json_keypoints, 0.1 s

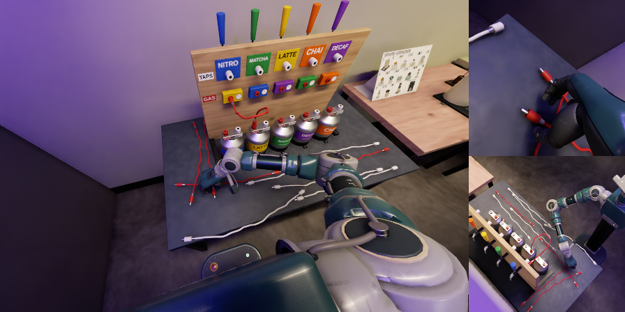R 409 -3 48, 2 -3 -100, 6 100 -3, 46, tips 15 16 124, 24 77 125, 6 77 125, -10 41 66, -21 39 59. Base. Head -16 56. Camera 121 -23 719, 53 -15 -83, -28 -96 0
{"arm": {"points": [405.6, 1.1, 167.5, 406.6, -35.6, 48.5, 410.5, 30.2, 46.6], "thumb": [15.3, 16.3, 124.2], "index": [23.6, 77.1, 125.0], "middle": [6.3, 77.3, 125.1], "ring": [-9.9, 40.6, 65.7], "little": [-21.3, 39.1, 59.4]}, "base": [0.0, 0.0, 0.000], "head": [-0.283, 0.978]}

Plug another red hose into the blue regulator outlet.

{"arm": {"points": [405.0, 1.6, 151.1, 407.0, -28.9, 32.1, 410.6, 24.2, 30.4], "thumb": [15.3, 25.3, 124.2], "index": [23.6, 69.1, 125.0], "middle": [6.3, 68.4, 125.1], "ring": [-9.9, 40.7, 65.9], "little": [-20.6, 38.9, 58.8]}}
